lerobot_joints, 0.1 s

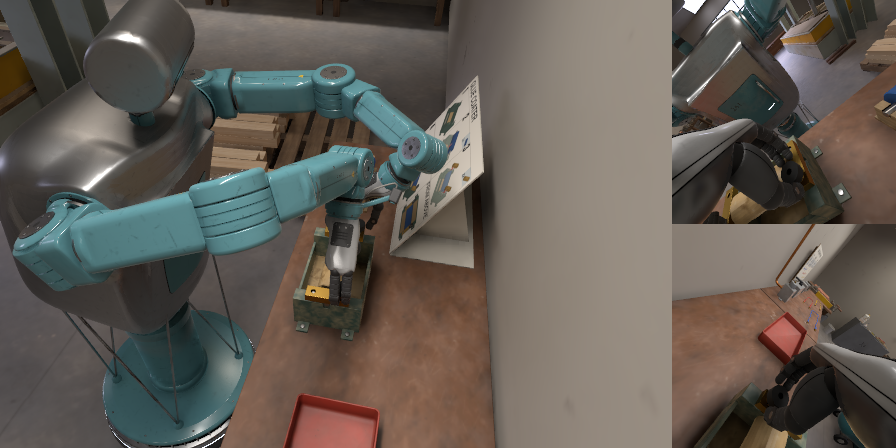R joints 131 3 -117 89 109 -104 164, 507 -92 117, 0 0 -100, 0 -100 0, 33, tips 15 23 124, 24 71 125, 7 71 125. L joints 111 13 -94 64 129 -109 -117, 505 83 118, -1 -1 -100, 99 11 -1, 34, tips 15 -23 124, 24 -72 125, 6 -71 125. Torso joints 166. Base. Camera 581 -613 767, -13 72 -68, 98 19 2
{"right_j1.pos": 131.4, "right_j2.pos": 3.4, "right_j3.pos": -116.9, "right_j4.pos": 88.7, "right_j5.pos": 108.7, "right_j6.pos": -103.6, "right_j7.pos": 164.4, "right_grip.pos": 35, "right_thumb_x.pos": 15.0, "right_thumb_y.pos": 22.6, "right_thumb_z.pos": 124.0, "right_index_x.pos": 23.7, "right_index_y.pos": 71.0, "right_index_z.pos": 125.2, "right_middle_x.pos": 6.7, "right_middle_y.pos": 71.0, "right_middle_z.pos": 125.2, "left_j1.pos": 111.0, "left_j2.pos": 12.8, "left_j3.pos": -94.1, "left_j4.pos": 63.8, "left_j5.pos": 129.1, "left_j6.pos": -108.7, "left_j7.pos": -117.2, "left_grip.pos": 35, "left_thumb_x.pos": 15.4, "left_thumb_y.pos": -22.6, "left_thumb_z.pos": 124.3, "left_index_x.pos": 24.2, "left_index_y.pos": -71.6, "left_index_z.pos": 125.0, "left_middle_x.pos": 6.4, "left_middle_y.pos": -71.2, "left_middle_z.pos": 125.0, "t1.pos": 166.3, "forward.pos": 0.0, "left.pos": 0.0, "turn_left.pos": 0.0}

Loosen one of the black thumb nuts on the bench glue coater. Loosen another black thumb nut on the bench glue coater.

{"right_j1.pos": 131.4, "right_j2.pos": 3.4, "right_j3.pos": -116.9, "right_j4.pos": 88.6, "right_j5.pos": 108.7, "right_j6.pos": -103.6, "right_j7.pos": 164.5, "right_grip.pos": 33, "right_thumb_x.pos": 15.1, "right_thumb_y.pos": 24.6, "right_thumb_z.pos": 124.0, "right_index_x.pos": 23.7, "right_index_y.pos": 69.0, "right_index_z.pos": 125.2, "right_middle_x.pos": 6.6, "right_middle_y.pos": 68.5, "right_middle_z.pos": 125.2, "left_j1.pos": 111.1, "left_j2.pos": 12.7, "left_j3.pos": -94.2, "left_j4.pos": 63.9, "left_j5.pos": 129.0, "left_j6.pos": -108.7, "left_j7.pos": -117.0, "left_grip.pos": 33, "left_thumb_x.pos": 15.5, "left_thumb_y.pos": -25.0, "left_thumb_z.pos": 124.3, "left_index_x.pos": 24.2, "left_index_y.pos": -69.6, "left_index_z.pos": 125.0, "left_middle_x.pos": 6.4, "left_middle_y.pos": -69.2, "left_middle_z.pos": 125.0, "t1.pos": 166.3, "forward.pos": 0.1, "left.pos": 0.0, "turn_left.pos": 0.0}
